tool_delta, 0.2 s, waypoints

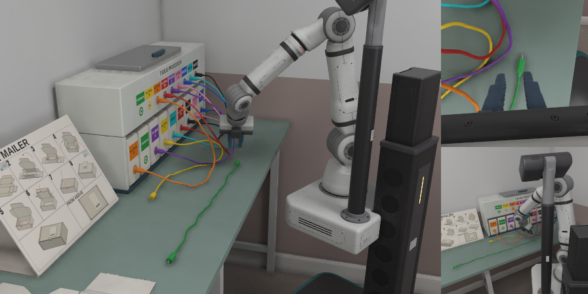R 52 616 1673, -2 86 50, 100 3 -3, 24. Base. Camera 713, 0 35 94, 100 0 0

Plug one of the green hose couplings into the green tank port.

R508510529487500518500
